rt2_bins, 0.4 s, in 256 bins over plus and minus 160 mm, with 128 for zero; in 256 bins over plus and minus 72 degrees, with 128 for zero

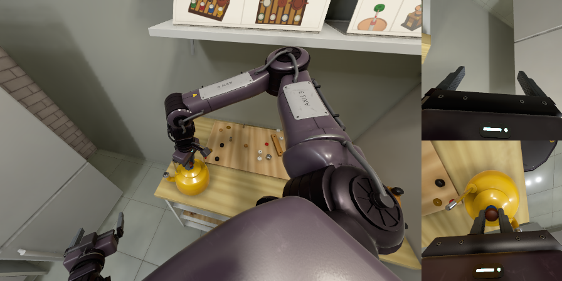R 434 -159 135, 0 0 -100, -47 88 0, 25. L 427 203 85, 88 -9 -47, 16 98 9, 110. Base. Head -35 48. Camera 117 -45 648, 55 -38 -74, -57 -82 0

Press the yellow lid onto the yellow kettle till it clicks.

0 127 128 128 128 128 128 171 128 128 128 128 128 128 0 128 128 128 128 128
